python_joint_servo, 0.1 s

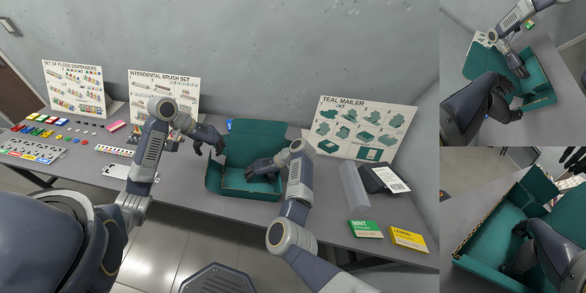R joints -25 45 37 53 12 -99 -101, 519 -29 16, 1 1 -100, -18 98 1, 80, tips 16 -1 124, 21 94 125, 6 93 124, -12 94 122, -27 94 107. L joints 36 40 -32 101 58 -105 -47, 470 178 191, 11 3 -99, -36 93 -1, 48, tips 15 -16 125, 21 -78 125, 4 -79 125, -13 -79 122, -28 -82 109. Torso joints 582. Base. Camera 105 24 662, 64 20 -74, 30 -96 0
right.servo_j([-0.445, 0.779, 0.649, 0.929, 0.203, -1.730, -1.758])
right.gripper.move(0.080)
right.move_thumb(0.016, -0.001, 0.124)
right.move_index(0.021, 0.094, 0.125)
right.move_middle(0.006, 0.093, 0.124)
right.move_ring(-0.012, 0.094, 0.122)
right.move_little(-0.027, 0.094, 0.107)
left.servo_j([0.635, 0.690, -0.559, 1.767, 1.004, -1.828, -0.821])
left.gripper.move(0.048)
left.move_thumb(0.015, -0.016, 0.125)
left.move_index(0.021, -0.078, 0.125)
left.move_middle(0.004, -0.079, 0.125)
left.move_ring(-0.013, -0.079, 0.122)
left.move_little(-0.028, -0.082, 0.109)
torso.move(0.582)
base.move(0.000, 0.000, 0.000)

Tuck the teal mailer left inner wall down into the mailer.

right.servo_j([-0.436, 0.772, 0.651, 0.893, 0.196, -1.700, -1.770])
right.gripper.move(0.078)
right.move_thumb(0.015, 0.000, 0.124)
right.move_index(0.021, 0.093, 0.125)
right.move_middle(0.004, 0.094, 0.125)
right.move_little(-0.027, 0.095, 0.107)
left.servo_j([0.679, 0.619, -0.538, 1.856, 0.883, -1.813, -0.643])
left.gripper.move(0.055)
left.move_thumb(0.015, -0.012, 0.125)
left.move_index(0.021, -0.081, 0.125)
left.move_middle(0.004, -0.082, 0.125)
left.move_ring(-0.013, -0.083, 0.122)
left.move_little(-0.028, -0.085, 0.109)
torso.move(0.581)
